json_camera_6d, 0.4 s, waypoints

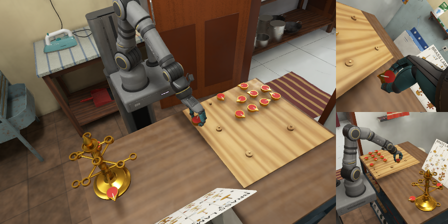R 118 30 903, 12 69 71, 63 50 -60, 35, tips 13 15 105, 18 62 105, 3 63 105. Base. Camera 830, -12 -69 -71
{"arm": {"position": [0.118, 0.030, 0.903], "rotation": [0.771, -0.516, 0.373, 0.626, 0.503, -0.596], "gripper": 0.035, "thumb": [0.013, 0.015, 0.105], "index": [0.018, 0.062, 0.105], "middle": [0.003, 0.063, 0.105]}, "base": [0.000, 0.000, 0.000]}

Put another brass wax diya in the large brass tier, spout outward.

{"arm": {"position": [-0.030, 0.109, 0.849], "rotation": [0.976, -0.211, 0.048, 0.183, 0.687, -0.703], "gripper": 0.020, "thumb": [0.014, 0.029, 0.102], "index": [0.017, 0.054, 0.104], "middle": [0.004, 0.058, 0.104]}, "base": [0.000, 0.000, 0.000]}
